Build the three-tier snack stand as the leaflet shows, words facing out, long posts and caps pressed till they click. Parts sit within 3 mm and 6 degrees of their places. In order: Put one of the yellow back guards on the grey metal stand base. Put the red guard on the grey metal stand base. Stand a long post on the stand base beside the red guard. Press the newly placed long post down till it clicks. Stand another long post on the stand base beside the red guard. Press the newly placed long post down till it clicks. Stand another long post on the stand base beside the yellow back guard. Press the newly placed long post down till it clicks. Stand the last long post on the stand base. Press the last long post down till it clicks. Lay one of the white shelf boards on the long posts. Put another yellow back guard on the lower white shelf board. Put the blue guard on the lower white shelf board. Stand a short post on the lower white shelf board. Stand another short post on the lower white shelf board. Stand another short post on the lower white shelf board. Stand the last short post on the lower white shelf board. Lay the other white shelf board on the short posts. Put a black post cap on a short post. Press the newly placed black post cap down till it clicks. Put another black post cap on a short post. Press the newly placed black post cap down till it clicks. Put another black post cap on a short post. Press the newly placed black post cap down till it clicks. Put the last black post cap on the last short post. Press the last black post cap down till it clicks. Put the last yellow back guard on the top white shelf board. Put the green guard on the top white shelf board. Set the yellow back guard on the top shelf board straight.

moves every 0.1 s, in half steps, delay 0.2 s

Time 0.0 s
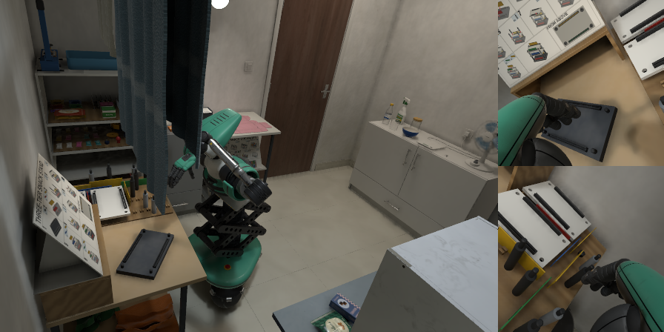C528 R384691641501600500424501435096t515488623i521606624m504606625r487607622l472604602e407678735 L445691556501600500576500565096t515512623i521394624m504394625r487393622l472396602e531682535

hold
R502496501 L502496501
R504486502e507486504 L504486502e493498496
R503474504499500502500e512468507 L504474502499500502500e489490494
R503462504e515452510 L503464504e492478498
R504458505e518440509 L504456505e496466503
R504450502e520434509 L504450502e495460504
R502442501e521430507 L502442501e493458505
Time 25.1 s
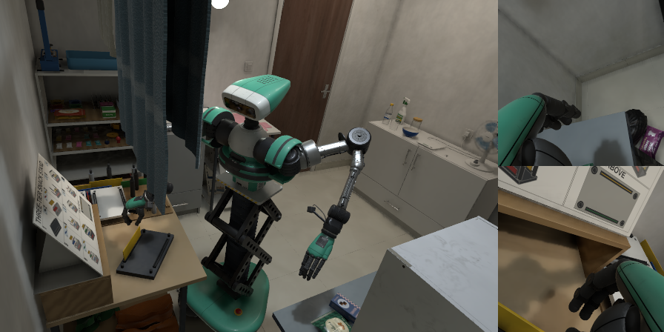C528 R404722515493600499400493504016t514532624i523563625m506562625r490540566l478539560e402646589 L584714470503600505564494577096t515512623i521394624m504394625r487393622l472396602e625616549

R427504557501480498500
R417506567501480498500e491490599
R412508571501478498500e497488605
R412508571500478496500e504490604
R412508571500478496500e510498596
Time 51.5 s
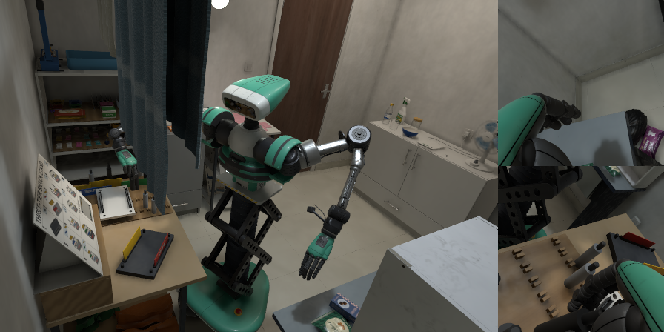C528 R377718596499600500583500444018t515529625i524561626m507563625r490540563l479539557e416644657 L584714471503600505564494577096t515512623i521394624m504394625r487393622l472396602e624613547

R525462443r500500497l501501498
R537476418498500499500
R546486400r500501498l500500498
R548490396496500500500t501510497
R548492396r499501498l500501498
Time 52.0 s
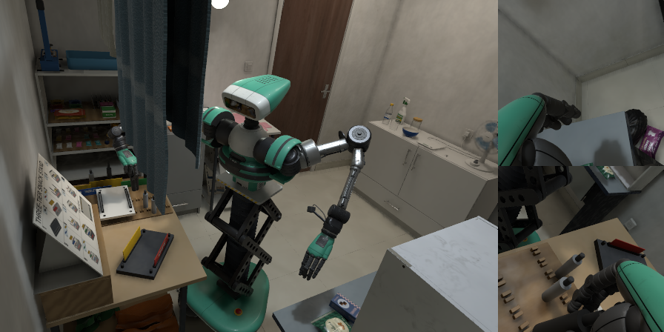C528 R383711583500600499583500444017t515529625i524560625m506561625r490540559l479540554e415644655 L584714471503600505564494577096t515512623i521394624m504394625r487393622l472396602e624613547

R547492398t501511497i498494498l500501499
R548490396497500501500t501512497m500495498r500501499
R550492397496500500500t501513497i498493498l500501499e469496443
R550492397i499493498r500502499
R547490398496500500500
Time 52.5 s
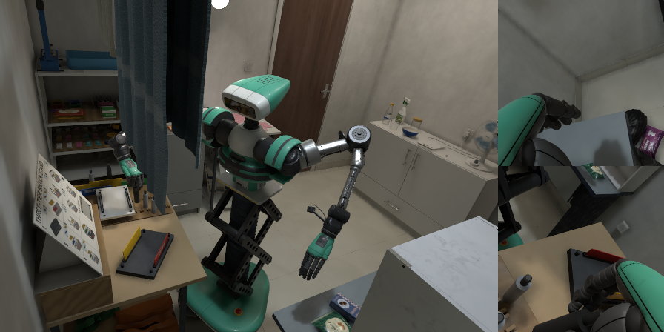C528 R396709557499600498583499444017t515529624i524560625m506561625r490542557l479541552e408645645 L584714471503600505564494577096t515512623i521394624m504394625r487393622l472396602e624613547

R547492398
R547492398
R548492396497500501500e482496418
R548492396496500500500e487494414
R548492396495500502500
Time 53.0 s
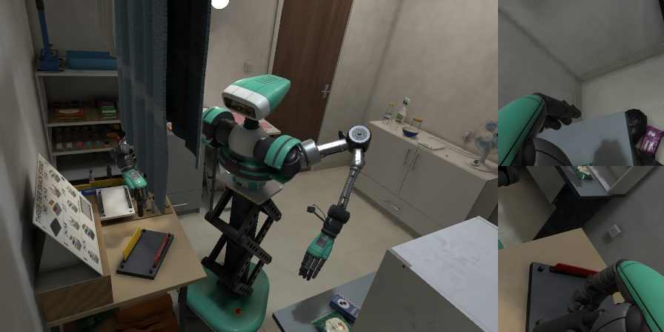C528 R408707531500600496583498444017t515529624i524560626m506562625r490543556l478542551e401645627 L584714471503600505564494577096t515512623i521394624m504394625r487393622l472396602e624613547

R547492398
R547492398
R545492397496500500500e509496405
R546492395
R545492397
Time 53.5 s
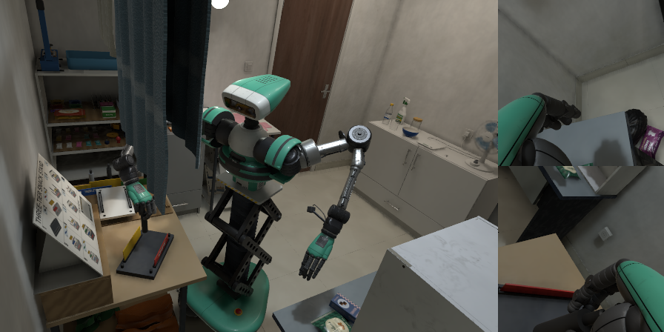C528 R422705502500600494583497444017t515529624i524560626m506562625r490543556l478542551e400644598 L584714471503600505564494577096t515512623i521394624m504394625r487393622l472396602e624613547

R547496398495500502500
R546506400e539506410
R539530414
R529554432
R515568463
